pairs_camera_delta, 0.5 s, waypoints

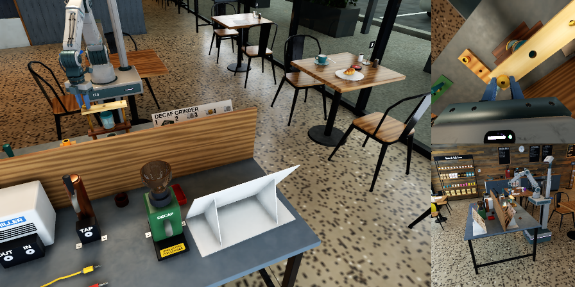R -619 -179 1344, 0 82 57, 97 14 -21, 27. Base. Camera 949, -1 -81 -58

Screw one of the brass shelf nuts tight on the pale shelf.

position x=+0 y=+0 z=+2 rotation rx=+0.5 ry=+52.9 rz=+37.0 grip=-27
